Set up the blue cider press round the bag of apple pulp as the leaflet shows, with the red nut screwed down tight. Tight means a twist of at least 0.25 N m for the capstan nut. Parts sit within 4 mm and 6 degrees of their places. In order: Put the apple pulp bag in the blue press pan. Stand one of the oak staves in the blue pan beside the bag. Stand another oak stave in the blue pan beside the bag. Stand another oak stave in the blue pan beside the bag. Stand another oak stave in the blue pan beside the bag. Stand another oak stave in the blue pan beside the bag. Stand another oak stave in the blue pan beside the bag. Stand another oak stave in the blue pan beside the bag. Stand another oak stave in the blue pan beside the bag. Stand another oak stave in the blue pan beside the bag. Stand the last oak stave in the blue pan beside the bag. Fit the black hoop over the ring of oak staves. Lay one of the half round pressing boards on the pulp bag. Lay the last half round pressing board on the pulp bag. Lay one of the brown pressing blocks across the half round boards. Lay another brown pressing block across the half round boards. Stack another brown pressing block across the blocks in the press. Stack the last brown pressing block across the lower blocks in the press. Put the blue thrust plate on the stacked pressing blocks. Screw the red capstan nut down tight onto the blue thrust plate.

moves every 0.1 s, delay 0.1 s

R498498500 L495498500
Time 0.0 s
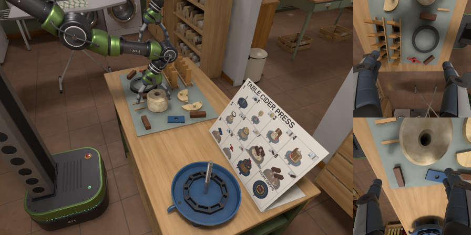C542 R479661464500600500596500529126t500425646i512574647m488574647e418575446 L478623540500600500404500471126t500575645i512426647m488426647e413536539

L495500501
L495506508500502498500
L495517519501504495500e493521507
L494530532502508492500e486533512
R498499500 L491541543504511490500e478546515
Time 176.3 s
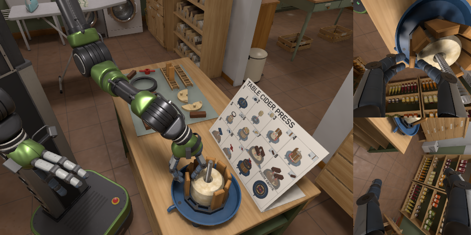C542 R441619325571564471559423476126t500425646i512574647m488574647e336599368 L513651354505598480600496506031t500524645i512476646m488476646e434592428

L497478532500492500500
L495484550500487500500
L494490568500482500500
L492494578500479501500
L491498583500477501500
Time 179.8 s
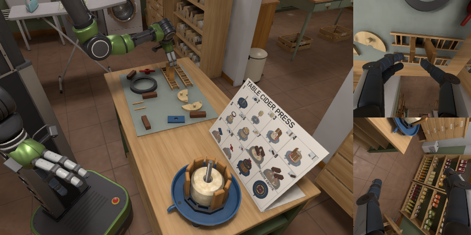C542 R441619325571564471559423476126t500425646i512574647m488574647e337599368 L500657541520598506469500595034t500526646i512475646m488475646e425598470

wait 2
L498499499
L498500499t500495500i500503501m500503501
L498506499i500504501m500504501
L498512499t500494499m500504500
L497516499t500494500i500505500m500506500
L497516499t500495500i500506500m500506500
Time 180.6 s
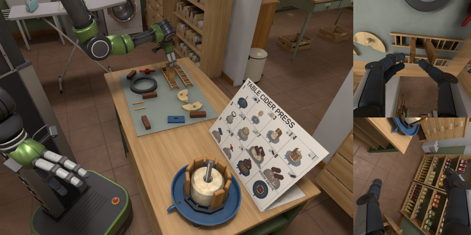C542 R441619325571564471559423476126t500425646i512574647m488574647e337599368 L500659540520598506469500595025t500521645i512478647m488478647e425598470

L498513500t500496500i500506500m500505500
L499508500t500495500i500506500m500506500
L499504500t500495500i500506500m500506500
Lt500495500i500506500m500506500
Lt500495500i500506500m500506500
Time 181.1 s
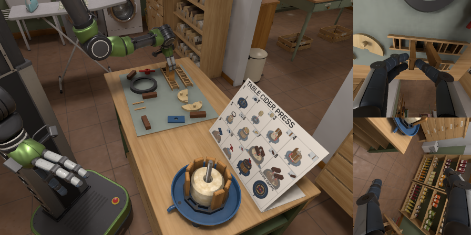C542 R441619325571564471559423476126t500425646i512574647m488574647e337599368 L500664540520598506469500595010t500514646i512486647m488486647e425598470

Lt500494498i500505498m500505498
Lt500482490i500514493m500514493
Lt500471481i500523487m500523487
L499499500t500469479i500526486m500526486
Lt500470481
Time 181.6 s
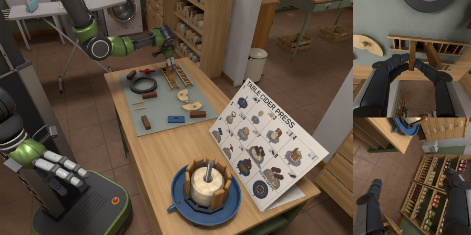C542 R441619326571564471559423476126t500425646i512574647m488574647e337599368 L500664540520598506469500595005t500511644i512488646m488488646e425598470

hold
hold
L498497500
hold
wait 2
L498488500
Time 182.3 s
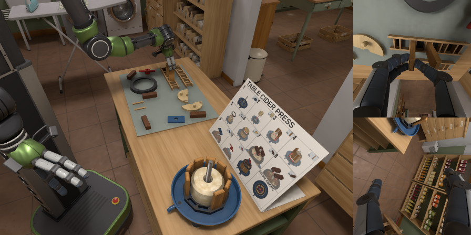C542 R441619325571564471559423476126t500425646i512574647m488574647e337599368 L500663540520598506469500595005t500511644i512488646m488488646e425598470

L498477499
L499469494501501500500
L500467486500503500500
L502469469500507500500
L504471451499511500500
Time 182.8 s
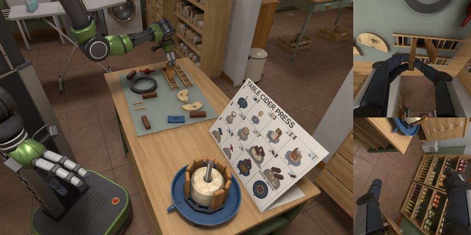C542 R441619326571564471559423476126t500425646i512574647m488574647e337599368 L500653537520598506472500596005t500511644i512488646m488488646e423599467

L505475434499515500500
L506478424499517500500
L506481418499517500500
L506483416499517500500
L507484416498516500500
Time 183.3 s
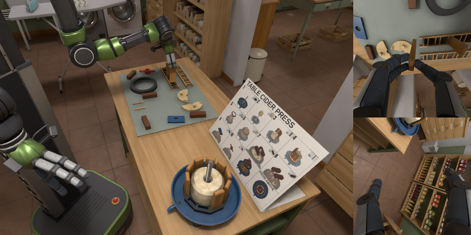C542 R441619325571564471559423476126t500425646i512574647m488574647e337599368 L502644507520598501493500600005t500511644i512488646m488488646e412600459

L507484417498515500500
L507484417498514500500
L507484416498514500500
L507484416498513500500t500472483i500526486m500526486
L508484416498512500500
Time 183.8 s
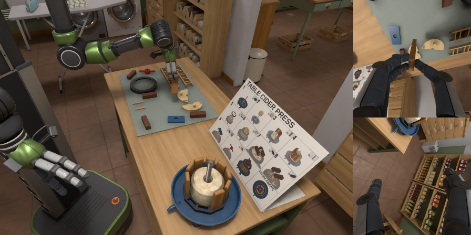C542 R441619325571564471559423476126t500425646i512574647m488574647e337599368 L505638473520598496513501599005t500511644i512488646m488488646e407600457

L508483416498511500500
L508483415498511500500
L507483415498510500500
L507484415498510500500
L507484416498510500500
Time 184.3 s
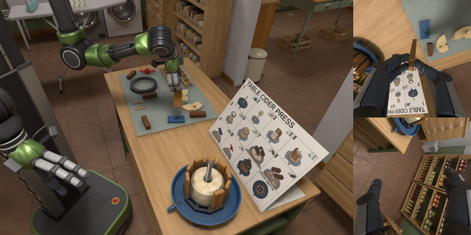C542 R441619325571564471559423476126t500425646i512574647m488574647e337599368 L508631439519598492527502596005t500511644i512488646m488488646e414600455

L508483416498510500500
L508483416498510500500
L508483415498510500500
L508483416498511500500
L508482416498512500500
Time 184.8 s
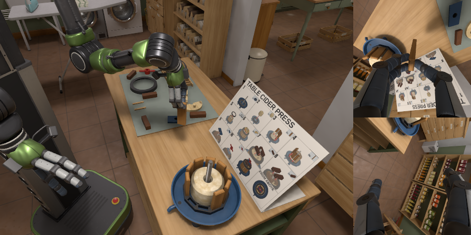C542 R441619325571564471559423476126t500425646i512574647m488574647e336599368 L510625404517598488541504591005t500511644i512488646m488488646e427597443

L507482416498513501500
L507482417498514501500
L507482417498516501500
L507482418498517500500
L507486423498518500500
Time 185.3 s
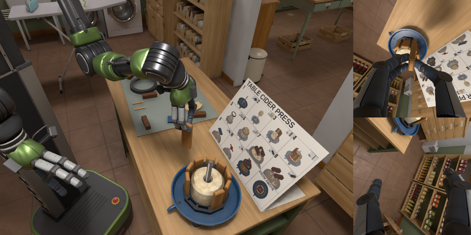C542 R441619325571564471559423476126t500425646i512574647m488574647e336599368 L513618370513598484558506581005t500511644i512488646m488488646e439589425

L506494431498518500500
L504508444499516501500
L503523456499514501500
L503543469499511500500
L502557479499508500500
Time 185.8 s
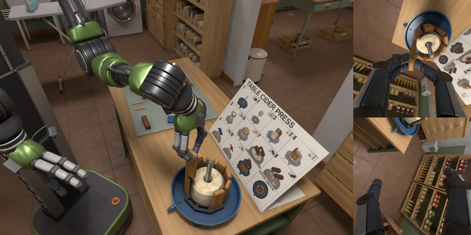C542 R441619325571564471559423476126t500425646i512574647m488574647e336599368 L515623346508598481574507567005t500511644i512488646m488488646e444581412

L501562489
L500557496499502500500
L499547500
L499536502
L499522502
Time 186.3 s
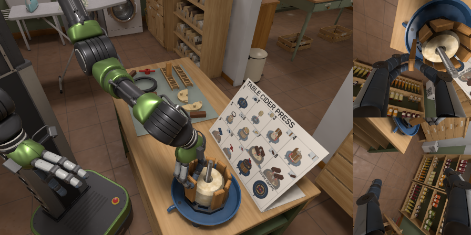C542 R441619325571564471559423476126t500425646i512574647m488574647e336599368 L515644343507598480577508563005t500511644i512488646m488488646e444580411

L500511502
L500503502
Li500527485
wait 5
L500500502
hold
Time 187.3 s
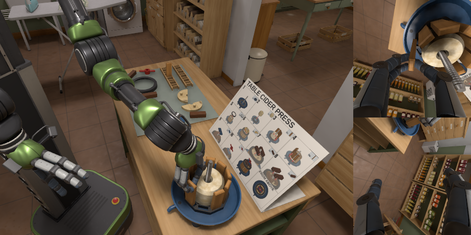C542 R441619325571564471559423476126t500425646i512574647m488574647e336599368 L515647343507598479577508563005t500511644i512488646m488488646e445580411

hold
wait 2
L503502504
L505506506500501500500
L506511507
L504515505
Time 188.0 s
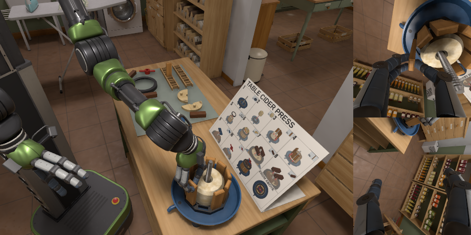C542 R441619325571564471559423476126t500425646i512574647m488574647e336599368 L517649344507598480577508563005t500511644i512488646m488488646e445579411

L502517503500500500500
L500516502
L499511501t500473484m500527485
hold
hold
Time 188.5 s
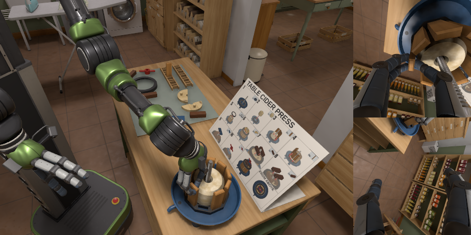C542 R441619325571564471559423476126t500425646i512574647m488574647e336599368 L518655345507598480577508563005t500511644i512488646m488488646e447578410

hold
L499501501501500500500t500479489i500521490m500521490
L499501501501500499500t500492497i500508497m500507497
L499500500502500498500t500501500i500499500m500499500
L498500500503499496500t500502500i500498500m500498500
